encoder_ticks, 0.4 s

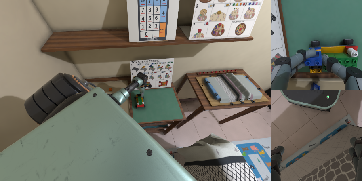R joints -29 11 64 16 -36 -23, 103 -331 688, 0 0 -100, 97 26 0, 126, tips 0 -75 146, 12 74 147, -12 74 147. L joints 14 15 70 15 -80 39, 503 353 895, 8 0 -100, -71 -70 -5, 16, tips 0 15 144, 12 -9 145, -12 -26 146. Torso joints 935. Base. Head 44 56. Camera 104 50 1685, 40 39 -83, 69 -72 0
1718,2173,2777,2232,1643,1789,126,0,-75,146,12,74,147,-12,74,147,2207,2215,2839,2217,1142,2492,16,0,15,144,12,-9,145,-12,-26,146,935,0,0,2048,2547,2684

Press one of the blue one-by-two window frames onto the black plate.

1718,2173,2778,2231,1641,1790,126,0,-75,146,12,74,147,-12,74,147,2211,2212,2818,2216,1158,2488,1,0,-4,135,12,-12,146,-12,8,130,935,0,0,2048,2546,2684
